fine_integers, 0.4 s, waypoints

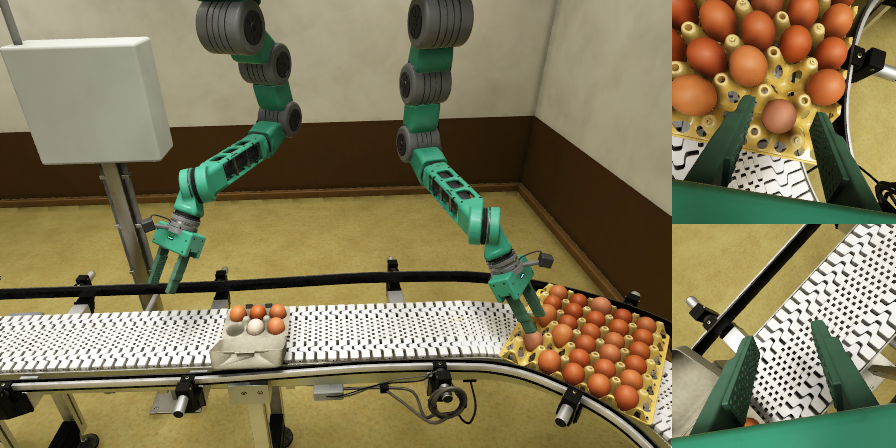R 302 -411 156, 50 -36 -79, -58 -81 1, 50. L 386 407 85, 38 46 -80, 78 -63 0, 53. Base. Camera 1115 -31 775, -86 1 -50, 3 100 -3
30184,-41062,15579,26569,-8481,9140,4999,38617,40748,8504,-24888,-11858,-8218,5333,0,0,0

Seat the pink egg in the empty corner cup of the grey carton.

30169,-41035,15572,26568,-8480,9139,4999,39439,41609,5022,-24883,-11851,-8230,5333,0,0,0
